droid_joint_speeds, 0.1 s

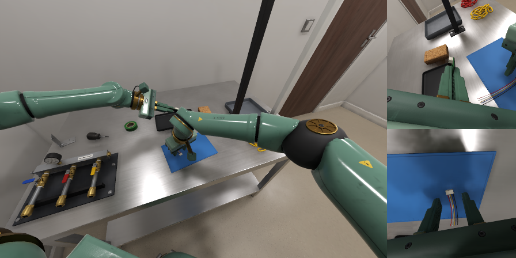R joints 98 -13 -104 70 -118 73 -169, 487 176 826, 15 23 -96, -81 58 1, 38. L joints 103 68 -104 99 145 -31 92, 597 249 949, 50 -71 -49, -82 -21 -54, 2. Torso joints 245. Camera 185 23 1282, 68 20 -70, 28 -96 0

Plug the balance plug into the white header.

[-0.04, -0.01, -0.02, -0.04, -0.01, -0.03, -0.01, 0.66, 0.00, 0.00, 0.00, 0.00, 0.00, 0.00, 0.00, 1.00, 0.001]
